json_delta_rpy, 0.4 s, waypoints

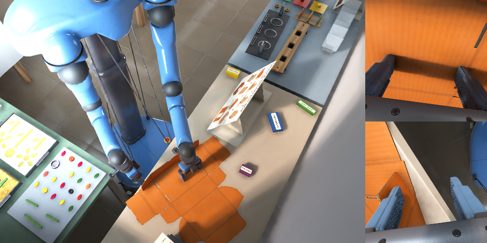R 357 -238 43, 26 16 -95, -96 8 -25, 72. L 510 -23 17, 14 -1 -99, 8 100 0, 94. Base. Camera 897 -392 1507, -37 32 -87, 68 73 -2

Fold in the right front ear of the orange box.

{"right": {"position": {"x": 43.9, "y": 45.8, "z": 8.4}, "rotation": {"roll": -0.4, "pitch": 0.6, "yaw": 0.0}, "grip": 0.38}, "left": {"position": {"x": -0.5, "y": 0.5, "z": -9.2}, "rotation": {"roll": 0.1, "pitch": 0.1, "yaw": -0.3}}, "base": {"forward": -0.1, "left": 0.1, "turn_left": 0.0}}
